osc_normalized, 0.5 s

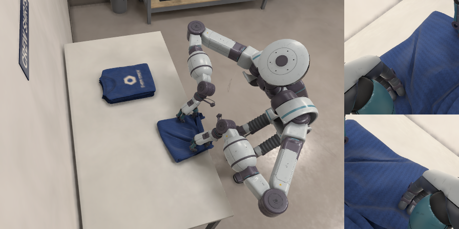R 580 -112 30, -7 -1 -100, 99 10 -7, 53, tips 21 22 153, 30 95 154, 6 96 155. L 571 103 29, -5 -1 -100, -100 5 5, 49, tips 21 -23 153, 30 -93 154, 6 -94 154. Base. Camera 1047 805 1509, -21 -54 -82, -96 28 6

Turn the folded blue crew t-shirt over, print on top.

[-0.048, -0.009, -0.010, -0.003, -0.045, 0.006, -0.09, -0.001, -0.014, 0.000, -0.003, 0.023, 0.004, 0.000, 0.022, 0.002, -0.047, 0.001, -0.012, 0.003, -0.050, 0.001, -0.15, 0.000, 0.044, -0.001, -0.003, -0.040, -0.001, 0.000, -0.028, -0.001, 0.000, 0.000, 0.000]
